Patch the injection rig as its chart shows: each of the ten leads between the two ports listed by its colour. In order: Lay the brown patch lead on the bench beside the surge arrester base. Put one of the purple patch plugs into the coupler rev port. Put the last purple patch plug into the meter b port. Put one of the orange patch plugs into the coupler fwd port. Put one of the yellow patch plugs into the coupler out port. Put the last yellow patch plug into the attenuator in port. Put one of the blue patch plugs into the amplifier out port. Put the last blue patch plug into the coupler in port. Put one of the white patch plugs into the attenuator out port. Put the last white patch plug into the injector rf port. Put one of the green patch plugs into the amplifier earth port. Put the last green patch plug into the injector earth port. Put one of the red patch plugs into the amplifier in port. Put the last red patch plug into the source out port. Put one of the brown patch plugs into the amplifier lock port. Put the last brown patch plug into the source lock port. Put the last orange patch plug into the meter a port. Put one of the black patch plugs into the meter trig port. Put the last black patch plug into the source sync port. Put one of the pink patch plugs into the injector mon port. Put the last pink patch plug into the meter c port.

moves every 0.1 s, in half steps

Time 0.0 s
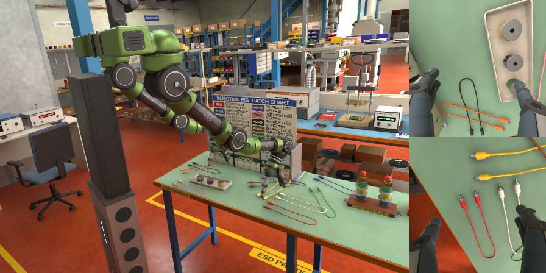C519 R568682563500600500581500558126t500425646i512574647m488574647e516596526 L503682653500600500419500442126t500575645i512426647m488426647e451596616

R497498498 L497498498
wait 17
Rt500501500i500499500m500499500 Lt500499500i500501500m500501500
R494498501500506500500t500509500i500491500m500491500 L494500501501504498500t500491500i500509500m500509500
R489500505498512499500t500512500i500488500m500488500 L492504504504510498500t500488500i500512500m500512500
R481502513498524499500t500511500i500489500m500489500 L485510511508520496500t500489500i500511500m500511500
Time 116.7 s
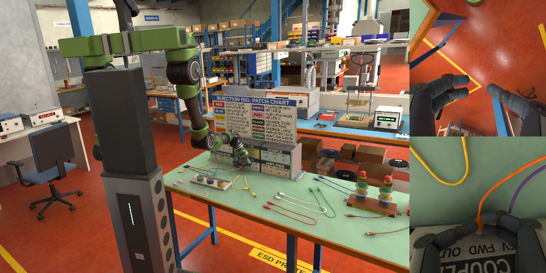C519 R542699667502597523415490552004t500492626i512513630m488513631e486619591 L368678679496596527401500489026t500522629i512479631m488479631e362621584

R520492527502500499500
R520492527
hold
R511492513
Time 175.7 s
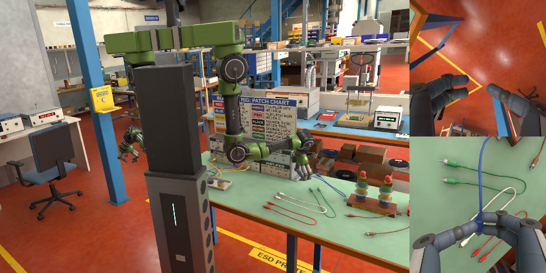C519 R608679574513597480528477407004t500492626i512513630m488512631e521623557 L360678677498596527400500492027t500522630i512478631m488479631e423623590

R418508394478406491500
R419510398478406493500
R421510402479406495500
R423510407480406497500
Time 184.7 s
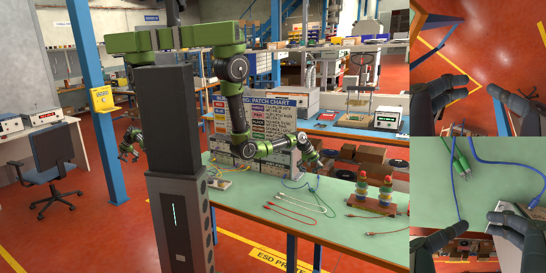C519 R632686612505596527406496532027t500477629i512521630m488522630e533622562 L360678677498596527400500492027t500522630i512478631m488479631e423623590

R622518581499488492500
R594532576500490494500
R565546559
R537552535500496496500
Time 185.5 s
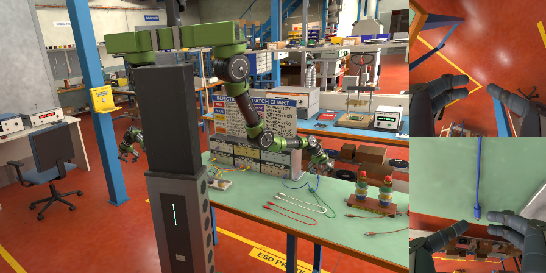C519 R648697625508596527404500527027t500477629i512521630m488522630e555616575 L360678677498596527400500492027t500522630i512478631m488479631e423623590

hold
R499498498
hold
R499500498
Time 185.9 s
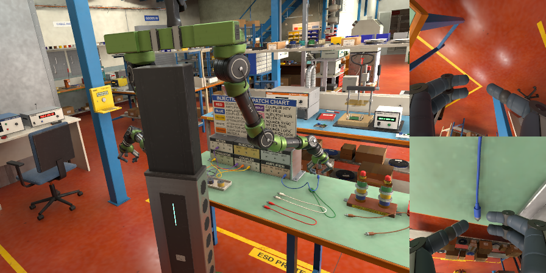C519 R648697625507596526404500527027t500477629i512521630m488522630e556615575 L360678677498596527400500492027t500522630i512478631m488479631e423623590

R497508499500504500500
R498520501500508500500
R499532503500512500500
R500542504500512500500
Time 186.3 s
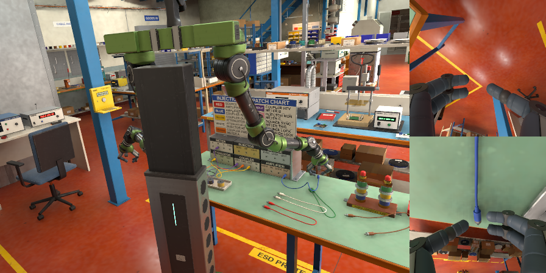C519 R648701625508596526405500531027t500477629i512521630m488522630e557615576 L360678677498596527400500492027t500522630i512478631m488479631e423623590

R499538503
R500528500
R499516498499502498500
hold
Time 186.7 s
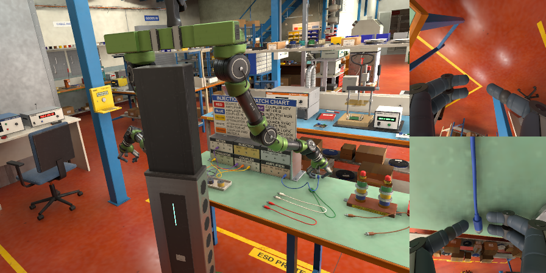C519 R649705626509596526406500534027t500477629i512521629m488522630e560613578 L360678677498596527400500492027t500522630i512478631m488479631e423623590

hold
Ri500500502
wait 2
Rt500505500i500496501m500495500
R499504498
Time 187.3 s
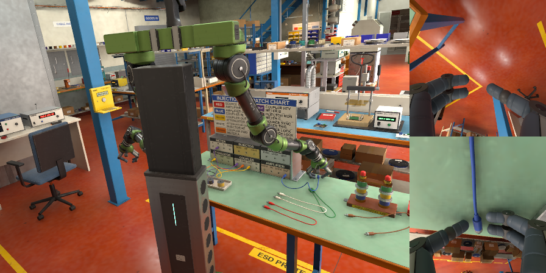C519 R648705626510596525406500534026t500478629i512521629m488521630e560613579 L360678677498596527400500492027t500522630i512478631m488479631e423623590

Rt500505500
Rt500505500i500497501m500495500
Rt500504500i500497501m500495500
Rt500504500
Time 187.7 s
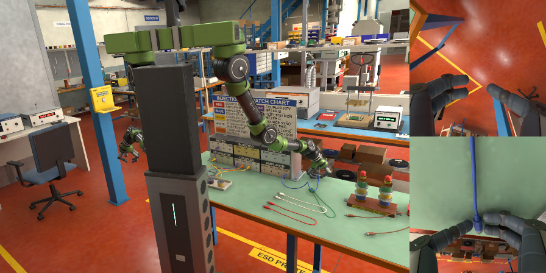C519 R649705626510596525406501534014t500485629i512516629m488515630e560613579 L360678677498596527400500492027t500522630i512478631m488479631e423623590

Rt500504501i500497502m500495501
Rt500504501i500497502m500495501
Rt500499501i500497502m500501500
Rt500501500i500501501m500499499
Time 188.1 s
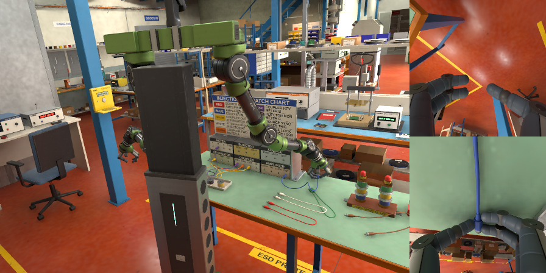C519 R649705626510596526406501534009t500487630i512514630m488512632e560613579 L359678677498596527400500492027t500522630i512478631m488479631e423623590

Rt500509494i500495498m500492496
Rt500518487i500489494m500485492
Rt500522481i500484491m500481488
Rt500520484m500481487
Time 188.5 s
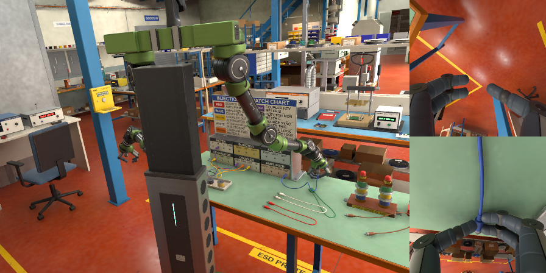C519 R649705626510596525406500534005t500491626i512514629m488512631e560613579 L360678677498596527400500492027t500522630i512478631m488479631e423623590

hold
hold
hold
hold
hold
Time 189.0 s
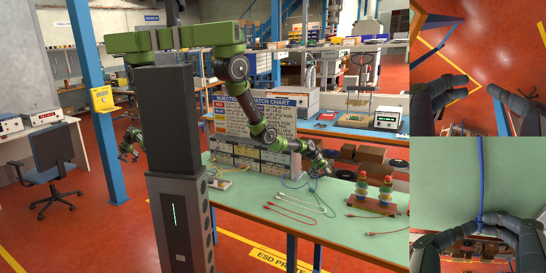C519 R649705626510596525406500534004t500492626i512514629m488512631e560613579 L360678677498596527400500492027t500522630i512478631m488479631e423623590

hold
hold
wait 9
R499494496
R499482496
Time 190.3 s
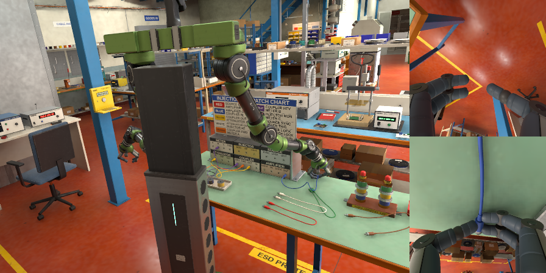C519 R649705626510596525406500534004t500492626i512513629m488512631e560613579 L360678677498596527400500492027t500522630i512478631m488479631e423623590

R496458495
R493434492t500515489i500486492m500483489
R481410484501502502500t500512493i500489494m500486492
R469392475501504504500
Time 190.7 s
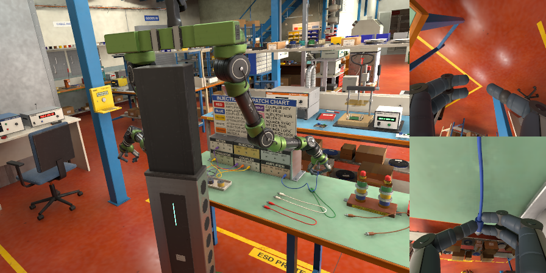C519 R648697625510596525406500534004t500491626i512513630m488512631e555616575 L360678677498596527400500492027t500522630i512478631m488479631e424623590

R454378464504506505500t500513491i500488493m500485491
R442372458504506505500t500516489i500486492m500483489
R429370452504506505500t500517487i500484491m500481488
R417376450503506507500t500518486i500483490m500481487
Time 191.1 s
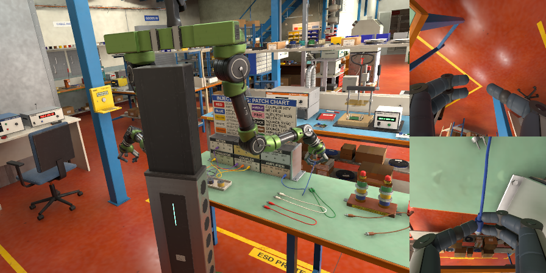C519 R640677619509596527407498537004t500491626i512513630m488512631e543620568 L360678677498596527400500492027t500522630i512478631m488479631e423623590

R399390452503506507500
R384408458503506507500
R365438471500506506500
R354468486500506506500
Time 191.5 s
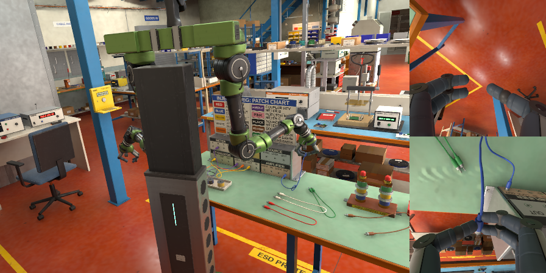C519 R622661612506596528409494541004t500491626i512513630m488512631e529623561 L360678677498596527400500492027t500522630i512478631m488479631e423623590

R346498506500504506500
R348520522500504506500
R354536537500504506500
R360548548
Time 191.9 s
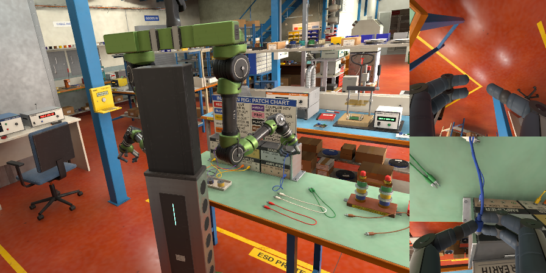C519 R598662615505596528410492543004t500491626i512513630m488512631e515622551 L359678677498596527400500492027t500522630i512478631m488479631e423623590

R365556557501504504500
R372562563501504504500
R376566568503504503500
R382572572
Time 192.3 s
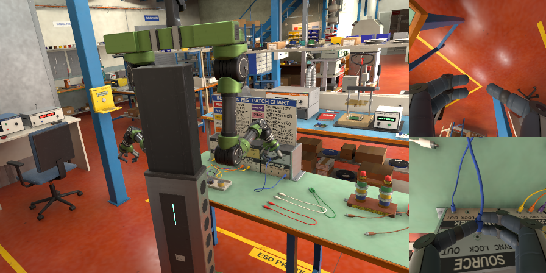C519 R576671625504596528411490545004t500491626i512513630m488512631e515621543 L360678677498596527400500492027t500522630i512478631m488479631e423623590

R386578577503502501500
R396582581503502501500
R413584582504502500500
R436584579504502499500
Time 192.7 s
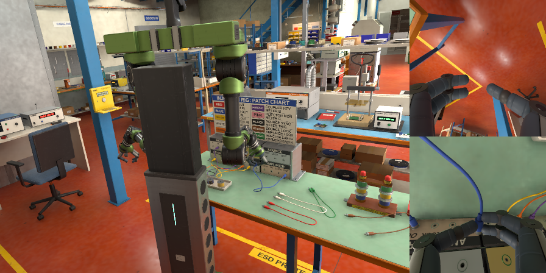C519 R559684637505596529412490547004t500491626i512513630m488512631e521622546 L360678677498596527400500492027t500522630i512478631m488479631e423623590

R468578569
R496566559
R513548540501500502500
R518532525
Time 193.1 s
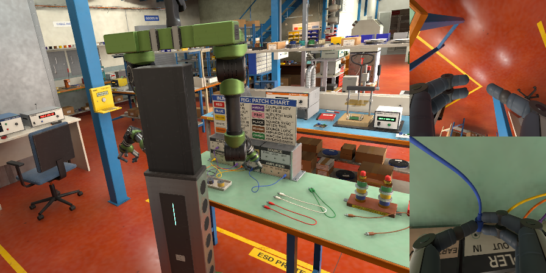C519 R556696648506595530412490547004t500491626i512513630m488512631e523623556 L359678677498596527400500492027t500522630i512478631m488479631e423623590

R513518512
Rt500516489i500486492m500483489
Rt500513492i500489493m500485491
R501500497
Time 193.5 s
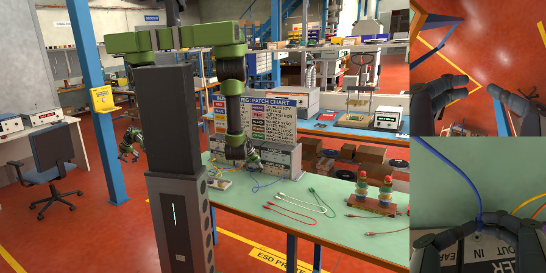C519 R557699650505595530412490547004t500491626i512513630m488512631e524623559 L359678677498596527400500492027t500522630i512478631m488479631e423623590

hold
hold
hold
R503498501
R506498504498500501500
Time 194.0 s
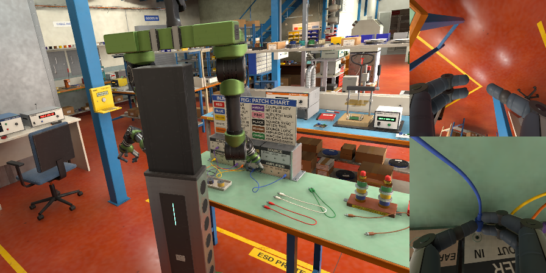C519 R557699650505595530412490547004t500491626i512513630m488512631e524623559 L360678677498596527400500492027t500522630i512478631m488479631e423623590

R507498508
R508498510497500503500
R509498512
R511498511
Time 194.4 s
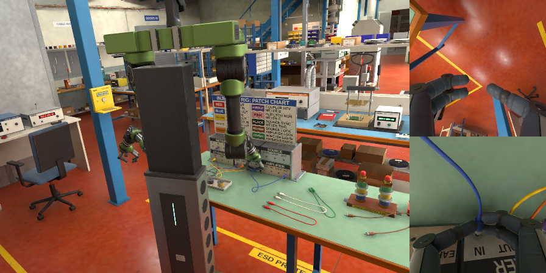C519 R559698652504596528412489547004t500491626i512513630m488512631e524623562 L359678677498596527400500492027t500522630i512478631m488479631e423623590

R510500509
R510498509
R511498511t500514491i500487493
R511498513t500516489i500486492m500483489
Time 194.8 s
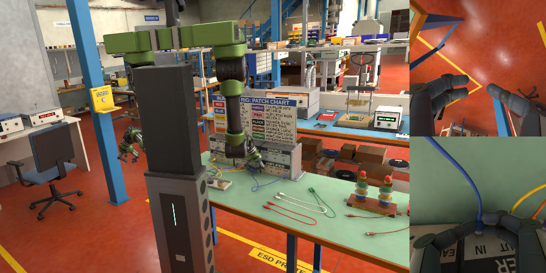C519 R560699653503596528412489547004t500491626i512513630m488512631e525623564 L359678677498596527400500492027t500522630i512478631m488479631e423623590

R511498513t500517487i500484490m500481488
Rt500518486i500483490m500480487
hold
hold
R513496517
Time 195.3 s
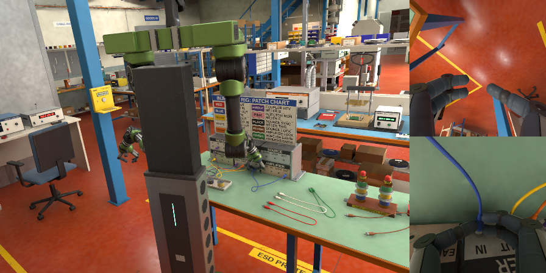C519 R560699653503596528412490547004t500492626i512513630m488512631e525623564 L359678677498596527400500492027t500522630i512478631m488479631e423623590

R517494522
R521494526
R524494530
R521494526
